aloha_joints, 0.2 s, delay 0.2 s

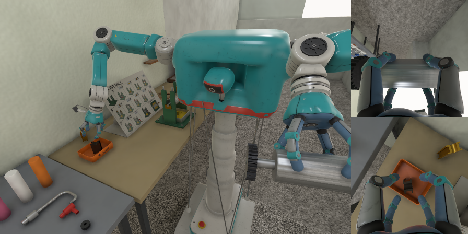R joints 57 101 -96 118 -128 51 66, 336 -565 120, 22 -32 -92, -94 19 -29, 60, tips 0 -37 123, 37 0 123, 0 36 124, -37 0 123. L joints 98 72 -86 127 -127 78 -132, 520 262 381, 75 14 -64, -57 63 -52, 73, tips 0 44 123, 45 0 123, 0 -42 123, -43 0 123. Torso joints 491. Base. Camera 817 180 619, -76 -43 -49, -46 89 -6
[1.711, 1.253, -1.503, 2.214, -2.211, 1.362, -2.307, 0.58, 0.000, 0.044, 0.123, 0.045, 0.000, 0.123, 0.000, -0.042, 0.123, -0.043, 0.000, 0.123, 1.000, 1.759, -1.674, 2.066, -2.226, 0.886, 1.151, 0.47, 0.000, -0.037, 0.123, 0.037, 0.000, 0.123, 0.000, 0.036, 0.124, -0.037, 0.000, 0.123, 0.491, 0.000, 0.000, 0.000]

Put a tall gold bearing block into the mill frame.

[1.714, 1.257, -1.498, 2.219, -2.206, 1.363, -2.304, 0.46, 0.001, 0.023, 0.118, 0.009, 0.001, 0.111, 0.010, -0.009, 0.112, -0.018, 0.001, 0.117, 1.004, 1.779, -1.653, 1.955, -2.012, 0.917, 1.190, 0.48, 0.000, -0.037, 0.123, 0.037, 0.000, 0.123, 0.000, 0.037, 0.124, -0.037, 0.000, 0.123, 0.491, 0.000, 0.000, 0.000]
